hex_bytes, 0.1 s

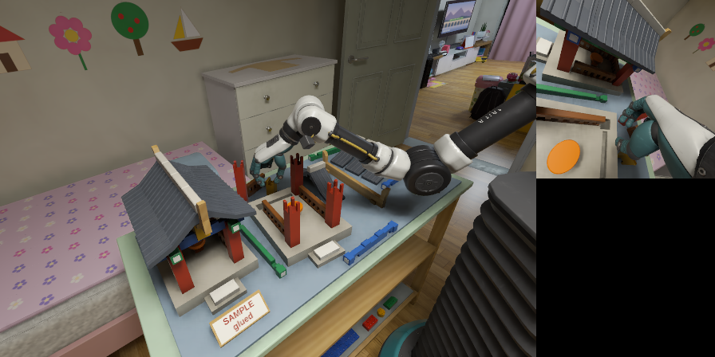R -26 420 629, -4 100 7, -100 -4 -4, 26, tips 14 26 124, 24 68 125, 6 67 125, -10 40 66, -22 39 60. Base. Camera 545, -4 55 84, 100 7 0

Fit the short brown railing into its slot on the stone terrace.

75682280581E7D38F0BAF800800800800800800800800800800800800800800800800800800
